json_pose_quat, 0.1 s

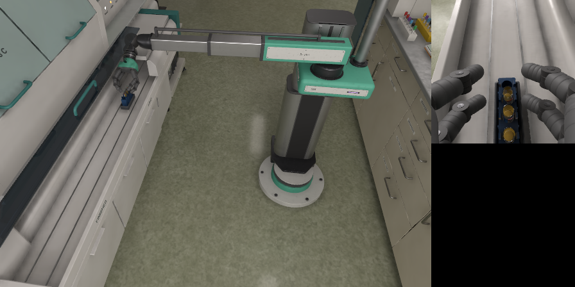R 286 -969 98, 81 0 -58, 0 -100 0, 37, tips 18 -26 146, 18 26 147, -18 27 146, -18 -27 147. Camera 1388 -372 990, -67 -9 -74, -14 99 0
{"arm": {"position": [0.286, -0.969, 0.098], "rotation": [0.000, 0.890, 0.000, 0.457], "gripper": 0.037, "thumb": [0.018, -0.026, 0.146], "index": [0.018, 0.026, 0.147], "middle": [-0.018, 0.027, 0.146], "ring": [-0.018, -0.027, 0.147]}}

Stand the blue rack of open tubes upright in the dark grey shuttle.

{"arm": {"position": [0.291, -0.952, 0.126], "rotation": [0.001, 0.855, 0.001, 0.519], "thumb": [0.018, -0.027, 0.146], "index": [0.018, 0.027, 0.146]}}
